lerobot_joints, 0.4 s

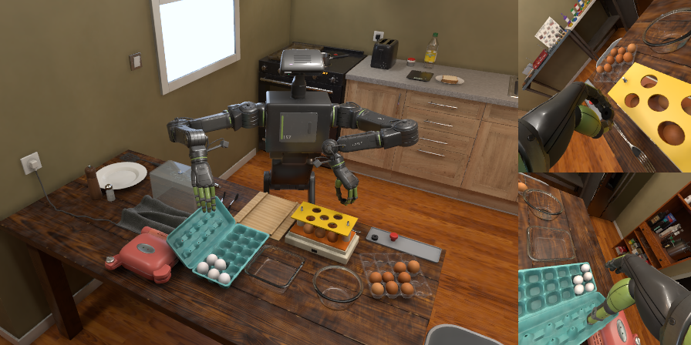R joints 78 69 -61 98 -98 71 -169, 523 -351 1055, 0 1 -100, 96 30 0, 96, tips 15 -12 123, 21 106 124, 4 106 125, -13 107 122, -28 104 102. L joints 101 37 -109 135 64 -105 141, 374 175 952, 0 1 -100, -72 -69 -1, 20, tips 14 -29 124, 24 -64 125, 6 -64 125, -10 -43 56, -22 -42 51. Torso joints 421. Base. Camera 1745 -165 1910, -86 0 -52, -1 100 1
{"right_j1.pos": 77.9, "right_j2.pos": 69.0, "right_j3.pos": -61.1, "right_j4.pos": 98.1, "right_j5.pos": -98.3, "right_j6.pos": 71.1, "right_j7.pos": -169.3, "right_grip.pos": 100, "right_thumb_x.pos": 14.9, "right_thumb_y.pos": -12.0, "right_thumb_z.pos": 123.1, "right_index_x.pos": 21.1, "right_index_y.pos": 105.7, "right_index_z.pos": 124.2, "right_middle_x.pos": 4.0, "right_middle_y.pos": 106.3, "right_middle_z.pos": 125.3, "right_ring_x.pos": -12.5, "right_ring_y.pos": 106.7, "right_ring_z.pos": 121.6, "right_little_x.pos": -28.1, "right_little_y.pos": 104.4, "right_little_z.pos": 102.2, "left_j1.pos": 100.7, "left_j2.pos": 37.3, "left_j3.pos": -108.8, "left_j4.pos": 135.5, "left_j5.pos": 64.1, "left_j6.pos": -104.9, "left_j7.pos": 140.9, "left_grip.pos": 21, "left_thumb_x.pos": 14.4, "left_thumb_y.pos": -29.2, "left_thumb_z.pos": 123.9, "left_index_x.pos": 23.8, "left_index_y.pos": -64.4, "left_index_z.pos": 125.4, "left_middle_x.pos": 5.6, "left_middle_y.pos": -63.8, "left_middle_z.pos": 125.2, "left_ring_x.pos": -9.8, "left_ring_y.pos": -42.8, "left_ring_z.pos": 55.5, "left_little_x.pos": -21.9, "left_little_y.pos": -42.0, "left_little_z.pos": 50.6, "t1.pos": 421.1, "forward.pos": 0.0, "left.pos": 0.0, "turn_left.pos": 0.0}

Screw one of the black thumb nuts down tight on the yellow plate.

{"right_j1.pos": 77.8, "right_j2.pos": 69.1, "right_j3.pos": -61.2, "right_j4.pos": 98.3, "right_j5.pos": -98.3, "right_j6.pos": 71.0, "right_j7.pos": -169.2, "right_grip.pos": 100, "right_thumb_x.pos": 14.9, "right_thumb_y.pos": -12.0, "right_thumb_z.pos": 123.1, "right_index_x.pos": 21.1, "right_index_y.pos": 105.6, "right_index_z.pos": 124.3, "right_middle_x.pos": 3.9, "right_middle_y.pos": 106.3, "right_middle_z.pos": 125.3, "right_ring_x.pos": -12.6, "right_ring_y.pos": 106.7, "right_ring_z.pos": 121.6, "right_little_x.pos": -28.2, "right_little_y.pos": 104.3, "right_little_z.pos": 102.2, "left_j1.pos": 106.2, "left_j2.pos": 12.8, "left_j3.pos": -111.2, "left_j4.pos": 120.7, "left_j5.pos": 79.6, "left_j6.pos": -101.0, "left_j7.pos": 155.2, "left_grip.pos": 5, "left_thumb_x.pos": 15.9, "left_thumb_y.pos": -43.9, "left_thumb_z.pos": 119.6, "left_index_x.pos": 22.5, "left_index_y.pos": -56.3, "left_index_z.pos": 123.3, "left_middle_x.pos": 5.8, "left_middle_y.pos": -56.2, "left_middle_z.pos": 122.2, "left_ring_x.pos": -10.0, "left_ring_y.pos": -42.8, "left_ring_z.pos": 55.7, "left_little_x.pos": -21.4, "left_little_y.pos": -41.7, "left_little_z.pos": 50.7, "t1.pos": 422.5, "forward.pos": 0.1, "left.pos": 0.0, "turn_left.pos": 0.0}
